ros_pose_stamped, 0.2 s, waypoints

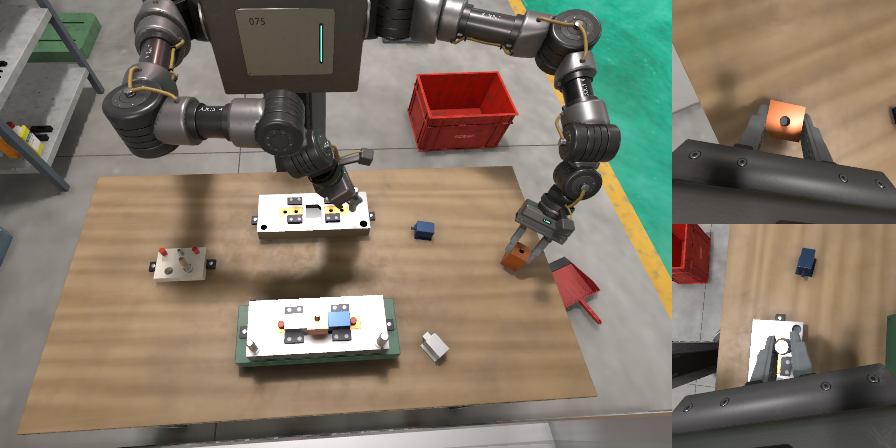R 468 136 153, -13 49 -86, 97 25 -1, 17. L 587 532 52, 41 -31 -86, -60 -80 0, 40. Camera 926 38 836, -49 7 -87, 7 100 3
right_pose: {position: {x: 0.4685, y: 0.1360, z: 0.1534}, orientation: {x: -0.589, y: -0.763, z: -0.159, w: 0.211}}
right_gripper: {position: 0.0172}
left_pose: {position: {x: 0.5866, y: 0.5320, z: 0.0523}, orientation: {x: 0.915, y: -0.306, z: 0.250, w: 0.084}}
left_gripper: {position: 0.0399}

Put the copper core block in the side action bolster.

right_pose: {position: {x: 0.4797, y: 0.1659, z: 0.1285}, orientation: {x: -0.593, y: -0.762, z: -0.160, w: 0.204}}
right_gripper: {position: 0.0000}
left_pose: {position: {x: 0.5866, y: 0.5319, z: 0.0531}, orientation: {x: 0.914, y: -0.306, z: 0.252, w: 0.083}}
left_gripper: {position: 0.0000}
